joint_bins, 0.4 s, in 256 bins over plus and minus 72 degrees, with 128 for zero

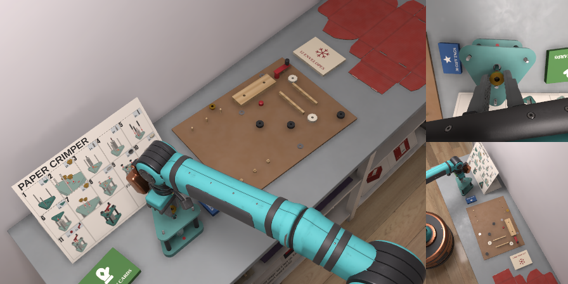R joints -36 -2 101 0 82 0, 521 337 173, -1 0 -100, -59 80 0, 22. Camera -152 376 1403, 55 -14 -82, -34 -94 -7

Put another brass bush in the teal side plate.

128 128 130 128 126 128 45
